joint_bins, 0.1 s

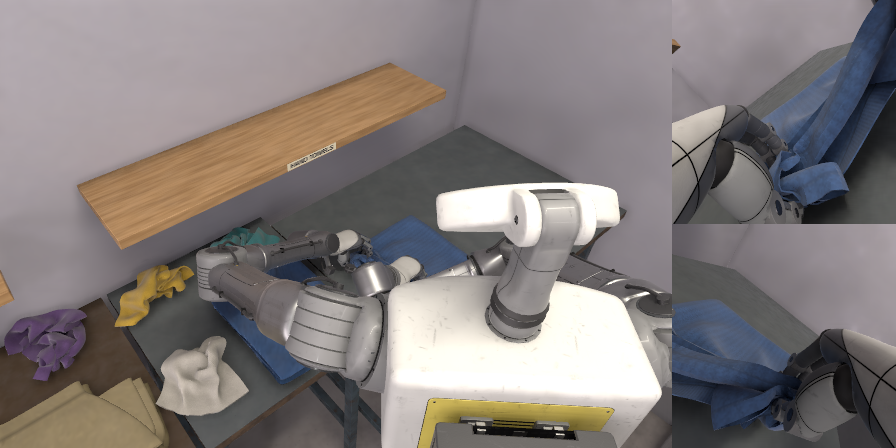R joints 67 3 -100 87 33 -116 145, 560 68 91, 23 -21 -95, 71 -63 31, 0, tips 18 48 131, 26 65 135, 7 65 136, -11 61 132. L joints 45 48 -70 81 100 -12 -36, 703 199 25, 22 -27 -94, -61 71 -35, 40, tips 14 -24 133, 25 -81 135, 7 -80 135, -12 -81 131. Torso joints 812. Base. Camera -363 199 1139, 74 5 -67, 6 -100 0

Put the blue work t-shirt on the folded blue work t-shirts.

128 128 128 128 128 127 128 0 128 128 128 128 128 128 128 128 128 128 128 128 131 127 123 128 106 124 153 147 128 130 128 128 128 128 128 127 128 128 127 128 127 128 128 128
